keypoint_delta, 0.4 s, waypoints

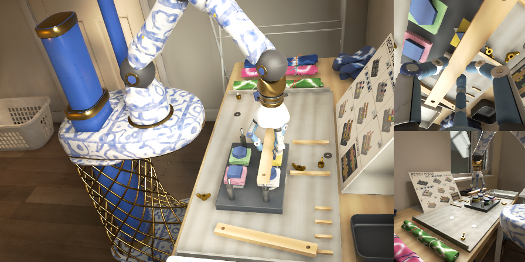R 80 705 850, -7 100 2, 97 7 -24, 28, tips 0 -28 146, 13 13 143, -14 13 143. Base. Camera 830, -11 58 81, 98 18 0

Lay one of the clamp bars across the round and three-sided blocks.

R500505500514501496485499503t500515495i495491496m506492496 B500500500
